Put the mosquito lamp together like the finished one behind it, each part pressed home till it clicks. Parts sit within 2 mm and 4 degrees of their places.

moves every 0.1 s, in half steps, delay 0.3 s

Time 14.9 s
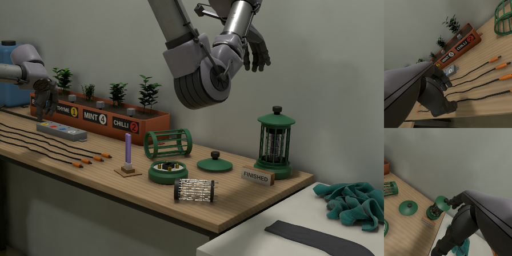C515 R532561618500600500562500578096t515488623i526605624m505606625r484606622l460602603e506556530 L389609671481597517472511405034t515478624i523429626m505429625r487428622l467428609e348551572

hold
hold
hold
B500500499
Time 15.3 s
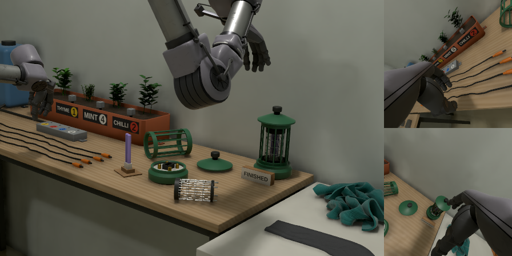C515 R532561618500600500562500578096t515488623i526605624m505606625r484606622l460602603e506556530 L386609670477596516475510404034t515478624i523429626m505429625r487428622l467428609e348551571

B498500492
B496499482
B494499470
B492498459
B489498449
L499500498 B488498442
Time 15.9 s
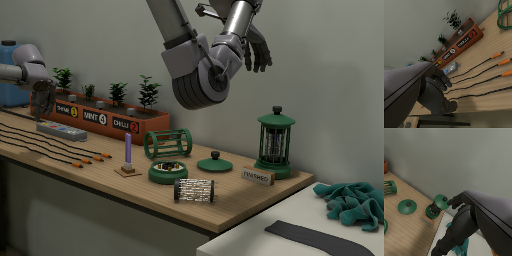C515 R533561614500600500564500577096t515488623i526605624m505606625r484606622l460602603e505556528 L388609670478596517473510404034t515478624i523429626m505429625r487428622l467428609e348551573

B487498435
B485498430
B484497426
B484497424
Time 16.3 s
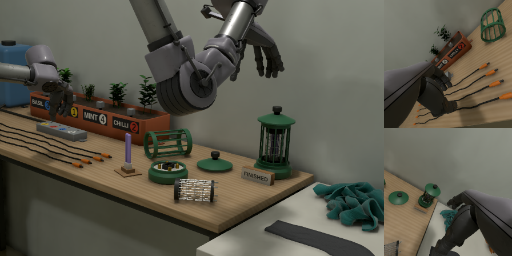C515 R537561593500600500575500566096t515488623i526605624m505606625r484606622l460602603e496556511 L403609669480596520459510409034t515478624i523429626m505429625r487428622l467428609e348551579

B484498422
B485498425
B485498427
B486498433
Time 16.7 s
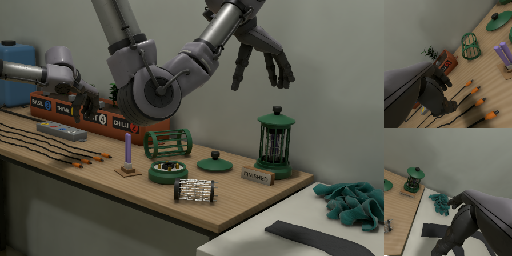C515 R537561559500600500588500548096t515488623i526605624m505606625r484606622l460602603e479556489 L424609665485596524439510421034t515478624i523429626m505429625r487428622l467428609e350551589

B488498440
B489498447
B491498456
B493499467
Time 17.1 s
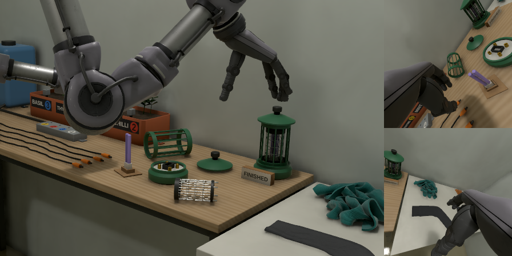C515 R530561528500600500596500527096t515488623i526605624m505606625r484606622l460602603e458556472 L442609655491596526424510436034t515478624i523429626m505429625r487428622l467428609e354551598

B496499479
B498499491
hold
hold
